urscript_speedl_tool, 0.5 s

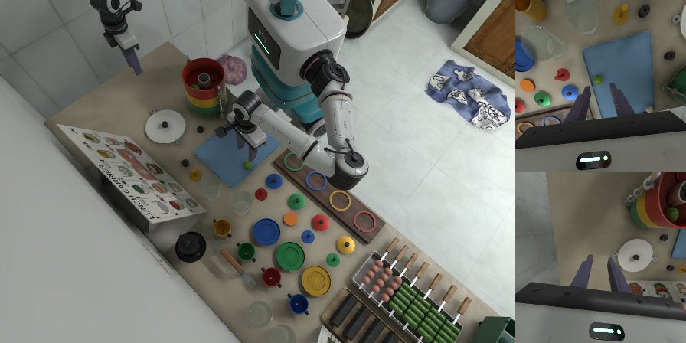R -395 867 782, 0 100 0, 64 0 -77, 36. L 0 937 494, 0 100 0, -65 0 76, 47. Base. Camera 1045, 3 91 41, 100 -4 0

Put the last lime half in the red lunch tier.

speedl(in_tool([0.000, 0.000, 0.000, 0.00, 0.00, 0.00]), a=5) # right
rq_move(183) # right
speedl(in_tool([0.000, -0.011, 0.088, 0.00, 0.00, 0.00]), a=5) # left
rq_move(161) # left
set_base([0.000, 0.000, 0.000])
